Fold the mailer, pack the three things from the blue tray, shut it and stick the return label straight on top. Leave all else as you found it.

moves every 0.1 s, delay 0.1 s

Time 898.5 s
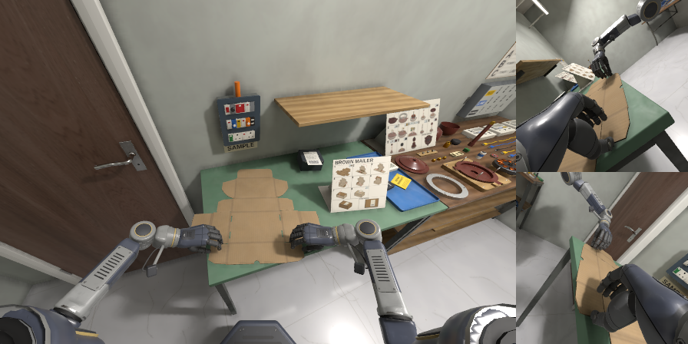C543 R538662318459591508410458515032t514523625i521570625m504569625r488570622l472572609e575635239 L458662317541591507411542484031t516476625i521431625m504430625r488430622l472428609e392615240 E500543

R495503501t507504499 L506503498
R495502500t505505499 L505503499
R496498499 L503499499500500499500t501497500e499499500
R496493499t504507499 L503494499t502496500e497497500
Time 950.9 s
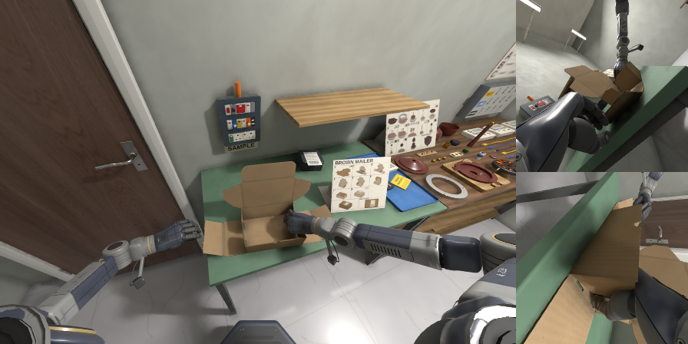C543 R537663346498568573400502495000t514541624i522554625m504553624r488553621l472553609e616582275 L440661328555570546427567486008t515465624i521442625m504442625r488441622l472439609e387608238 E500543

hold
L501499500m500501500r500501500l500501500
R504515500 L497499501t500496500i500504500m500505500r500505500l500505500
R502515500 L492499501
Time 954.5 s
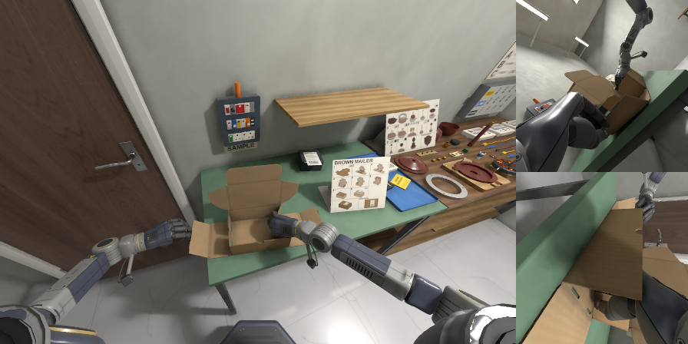C543 R520664345498567575400501496000t515542624i522556625m504553624r488551620l472553609e604613260 L434656328560567544429570490000t515458624i521448625m504450625r488449622l472447609e386607239 E500543

L523516504500500500500t500499500i500501500m500499500r500499500l500499500e509513504
L526524504498501503500t500502500i500497500m500495500r500496500l500496500e510514506
L518513504499500503500t500506500i500494500m500493500r500493500l500494500e506507504
L511503502t500504500i500496500r500495500
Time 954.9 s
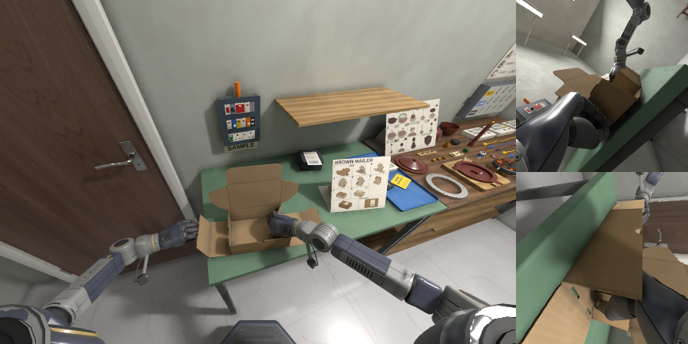C543 R520663345498567575400501496000t515542624i522556625m504553624r488551620l472553609e604613260 L444662330559568543428569490000t515459624i521447625m504449625r488447622l472445609e389611241 E500543

L509494501500500502500t500506500i500494500m500491500r500494500l500494500
L510486501499500503500m500490501r500496500
L514483502t500506500i500492500m499487501r500494500l500494500
L518483502i500491501m499489502
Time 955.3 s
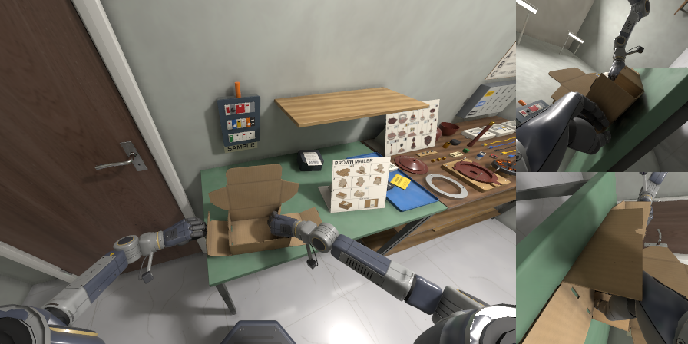C543 R520664345498567575400501496000t515542624i522556625m504553624r488551620l472553609e604613260 L448659330557570543426566489008t515465624i521444624m504441624r488440622l472438609e388610240 E500543

L520485503t500506500i500486501m499487501r500495500l500494500
L523487503i500482503m500488502r500496500
L525488505501501498500t500505500i501479503m500487501r500495500l500495500
L525489507501501496500t501506500i501477504m501489501r500494500l500495500
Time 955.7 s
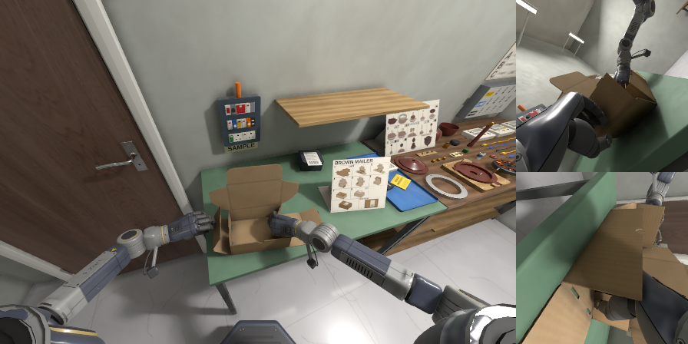C543 R521664345498566575400501496000t515542624i522556625m504553624r488551620l472553609e605613261 L455651332557570543426567489024t514471624i520436623m504429625r488434622l472432609e387608241 E500543

L519487509501500495500i501485501m500499500r500495500l500495500
L515487508500500496500t500507500i501487500r500494500l500494500
L516492507
L518496507500499502500t500505501m500499500r500495500l500495500
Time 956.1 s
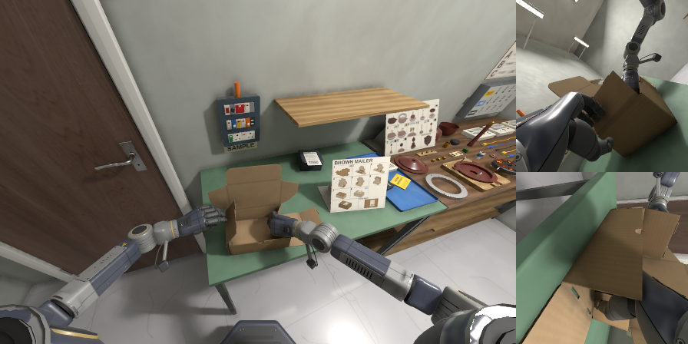C543 R520664345498567575400501496000t515542624i522557626m504553624r488551620l472553609e604614260 L463646335561566543430571490042t515478624i521417625m504425625r488427622l472425609e388610244 E500543

L520501507502497509500t500503500i500499500m500499500e503504505
L520505507503495514500i499501500e501501505
L516505505503496516500i499505500e494491511
L510506502502498517500i500506500e489482517
